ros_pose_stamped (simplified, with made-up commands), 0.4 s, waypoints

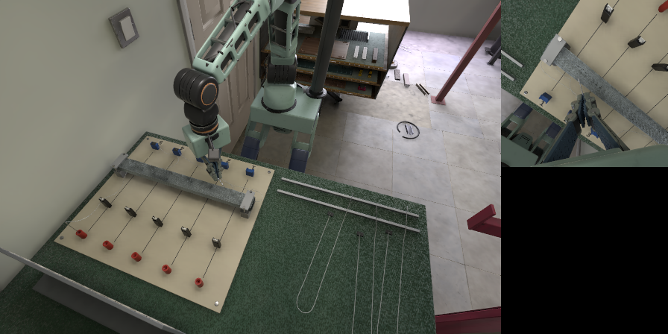R 514 -52 83, 0 0 -100, 81 -59 0, 0. Base. Camera 873 201 644, -58 -23 -78, -35 94 -2
pose: {position: {x: 0.5138, y: -0.0524, z: 0.0826}, orientation: {x: -0.891, y: -0.454, z: 0.000, w: 0.002}}
gripper: {position: 0.0000}
base: {forward: 0.0000, left: 0.0000, turn_left: 0.000}

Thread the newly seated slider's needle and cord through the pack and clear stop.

pose: {position: {x: 0.5152, y: -0.1505, z: 0.0811}, orientation: {x: -0.984, y: -0.177, z: -0.001, w: 0.000}}
base: {forward: -0.0001, left: 0.0001, turn_left: 0.000}
